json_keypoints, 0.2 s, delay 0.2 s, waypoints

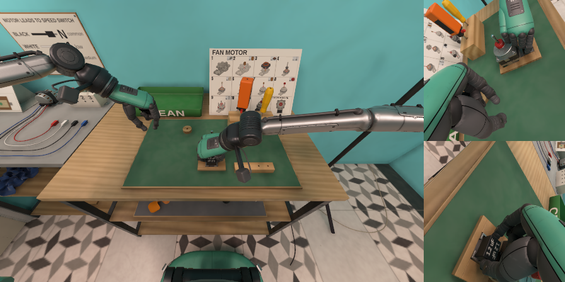R 437 3 40, 31 -8 -95, 5 100 -7, 18, tips 15 23 125, 15 69 126, 6 45 63, -10 42 56, -22 42 51. L 486 200 154, 0 0 -100, -26 97 0, 7, tips 15 -31 125, 16 -62 126, 7 -44 74, -10 -40 66, -22 -39 60. Base. Head 0 39. Camera 148 0 454, 68 0 -74, 0 -100 0
{"right": {"points": [400.2, 12.0, 154.0, 436.6, -16.3, 41.6, 438.4, 21.9, 39.1], "thumb": [15.1, 23.4, 124.8], "index": [15.1, 69.0, 125.6], "middle": [6.5, 44.6, 63.1], "ring": [-9.7, 42.4, 56.1], "little": [-21.9, 41.9, 51.3]}, "left": {"points": [485.6, 199.8, 273.9, 482.3, 212.4, 153.9, 489.2, 186.7, 153.9], "thumb": [15.0, -31.3, 124.5], "index": [15.7, -61.9, 125.7], "middle": [6.6, -43.8, 74.4], "ring": [-10.2, -40.3, 65.9], "little": [-21.7, -39.3, 59.6]}, "base": [0.0, 0.0, 0.000], "head": [0.002, 0.682]}

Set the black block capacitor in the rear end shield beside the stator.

{"right": {"points": [398.2, 11.5, 151.2, 434.5, -9.7, 38.3, 435.6, 13.4, 36.7], "thumb": [16.3, 39.7, 120.8], "index": [17.2, 54.0, 121.8], "middle": [6.5, 44.6, 63.0], "ring": [-9.8, 42.2, 56.2], "little": [-21.3, 41.0, 52.1]}, "left": {"points": [485.7, 199.5, 274.0, 482.3, 212.3, 154.0, 489.4, 186.3, 154.0], "thumb": [15.5, -30.8, 124.4], "index": [15.6, -61.9, 125.7], "middle": [6.5, -43.8, 73.7], "little": [-21.5, -39.3, 59.7]}, "base": [0.2, 0.1, 0.001], "head": [-0.002, 0.682]}
